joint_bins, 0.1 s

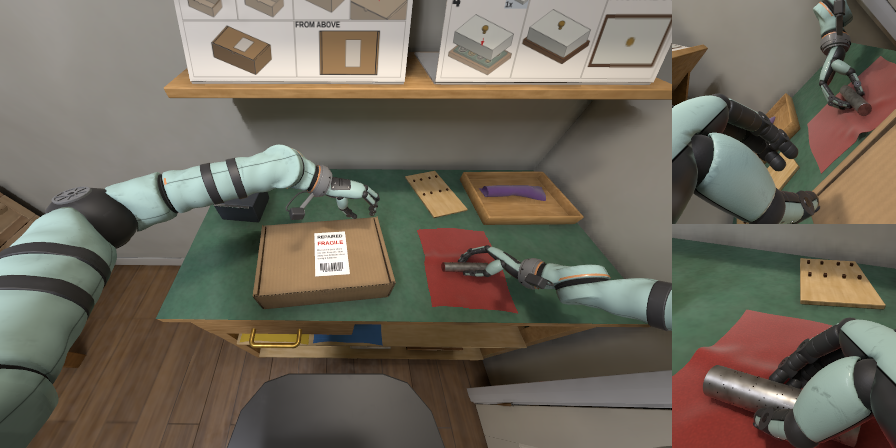R joints 33 94 -67 110 27 11 95, 422 -332 19, 2 67 -74, 100 -3 0, 19, tips 12 25 104, 17 57 105, 3 56 104. L joints 79 42 -69 92 126 -40 -33, 496 -62 144, 2 -39 -92, -3 92 -39, 29, tips 12 -19 104, 18 -60 105, 3 -60 105. Torso joints 221. Base. Head 0 43. Camera 154 -2 538, 62 0 -79, 0 -100 0

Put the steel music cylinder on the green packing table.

131 128 125 127 126 129 129 14 128 128 128 128 128 128 128 128 128 128 128 128 128 128 128 128 91 128 128 128 128 128 128 128 128 128 128 128 128 128 128 128
